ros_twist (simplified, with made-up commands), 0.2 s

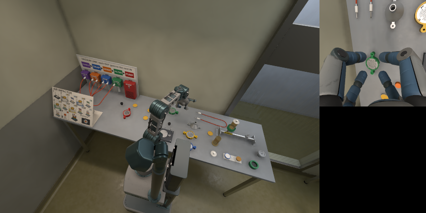R -127 -558 239, -14 -33 -93, 76 57 -32, 45, tips 0 -32 158, 31 0 157, 0 32 157, -31 0 157. Base. Camera -76 355 1183, 12 -66 -75, -97 -24 6

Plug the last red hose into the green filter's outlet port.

twist: {linear: {x: 0.000, y: 0.000, z: 0.000}, angular: {x: 0.00, y: 0.00, z: 0.00}}
gripper: {position: 0.045}
thumb: {thumb_x: 0.000, thumb_y: 0.000, thumb_z: 0.000}
index: {index_x: 0.000, index_y: 0.000, index_z: 0.000}
middle: {middle_x: 0.000, middle_y: 0.000, middle_z: 0.000}
ring: {ring_x: 0.000, ring_y: 0.000, ring_z: 0.000}
cmd_vel: {linear: {x: -0.295, y: 0.000}, angular: {z: 0.02}}
